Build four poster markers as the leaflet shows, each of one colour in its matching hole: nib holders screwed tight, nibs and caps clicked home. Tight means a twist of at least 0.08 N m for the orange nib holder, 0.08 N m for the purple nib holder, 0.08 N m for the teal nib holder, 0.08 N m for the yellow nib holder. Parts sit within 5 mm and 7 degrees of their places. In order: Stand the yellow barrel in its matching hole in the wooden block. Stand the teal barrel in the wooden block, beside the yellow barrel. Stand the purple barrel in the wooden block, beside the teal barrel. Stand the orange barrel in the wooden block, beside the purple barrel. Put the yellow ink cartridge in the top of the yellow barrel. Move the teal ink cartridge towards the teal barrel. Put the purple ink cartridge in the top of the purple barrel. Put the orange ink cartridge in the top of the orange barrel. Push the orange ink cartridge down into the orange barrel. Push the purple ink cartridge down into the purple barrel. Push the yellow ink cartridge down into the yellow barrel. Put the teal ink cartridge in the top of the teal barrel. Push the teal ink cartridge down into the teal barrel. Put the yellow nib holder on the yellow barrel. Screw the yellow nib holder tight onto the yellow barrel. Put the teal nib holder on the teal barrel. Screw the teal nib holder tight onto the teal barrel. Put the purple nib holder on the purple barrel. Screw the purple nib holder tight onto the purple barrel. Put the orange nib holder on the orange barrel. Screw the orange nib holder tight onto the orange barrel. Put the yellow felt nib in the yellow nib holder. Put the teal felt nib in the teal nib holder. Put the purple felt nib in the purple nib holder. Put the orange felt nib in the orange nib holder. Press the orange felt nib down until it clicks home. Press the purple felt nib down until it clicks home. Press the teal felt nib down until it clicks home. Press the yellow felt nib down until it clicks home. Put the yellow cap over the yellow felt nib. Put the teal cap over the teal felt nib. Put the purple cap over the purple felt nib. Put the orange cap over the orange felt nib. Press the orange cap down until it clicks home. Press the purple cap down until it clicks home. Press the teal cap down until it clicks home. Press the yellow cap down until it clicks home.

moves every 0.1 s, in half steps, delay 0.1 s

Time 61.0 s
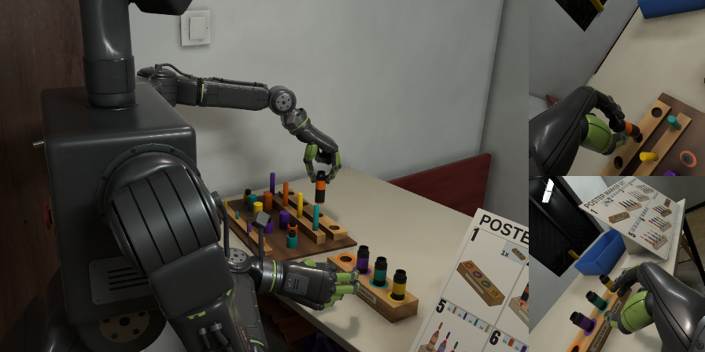C521 R542637482566528570573500431032t515523624i523570626m506571625r490540566l479539560e502638393 L540623572499600500401499486017t516470624i524438625m507437626r490460561l479460555e442565559

L517478401498470501500t500488497i499505499m499507497r500500497l500500498
L518490398497470499500t501487496m499508496l500499498
L518496398500468500500t501487496i499506498r500499498l500499498
L518504398500468500500t501486496i499507498m500509497l500499498e552496494
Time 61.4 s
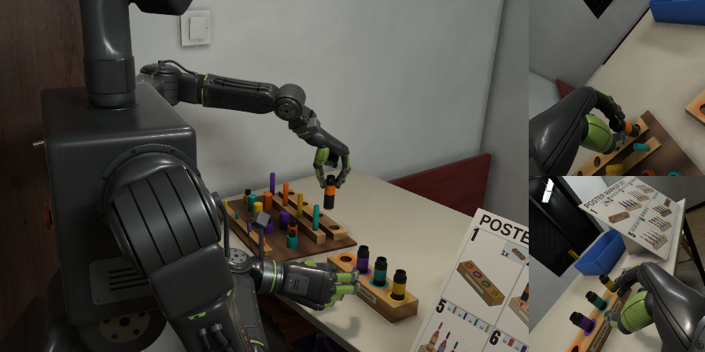C521 R543637482566528570573500431032t515523624i523570626m506571625r490540566l479539560e502638393 L544621551499600500406499465017t516469624i524438625m506438625r491460558l479459553e447565559

L518508398498468501500r499499498
L519514400498470501500
L518520403500470500500
L515526412500472500500i499506498r500498499l500499499
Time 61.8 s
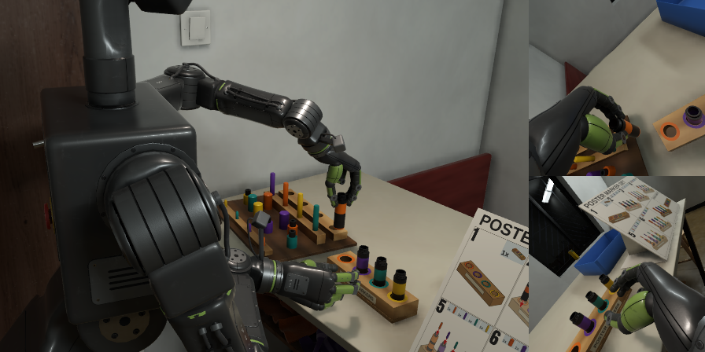C521 R543637482566528570573500431032t515523624i523570626m506571625r490540566l479539560e502637393 L548624530498600500417499444016t516469624i524438625m506438626r490459557l478459552e463566555

L511532427500476500500
L506534455500484500500
L501530480498490501500
L498518494
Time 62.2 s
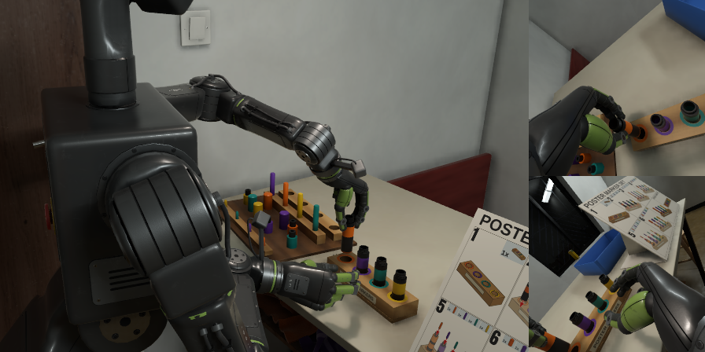C521 R543637482566528570573500431032t515523624i523570626m506571625r490540566l479539560e502637393 L550632519498600500425498434016t516469624i524438625m506438626r490457556l478458551e473571551

hold
hold
hold
L501502497501500497500
L501508497e500498500
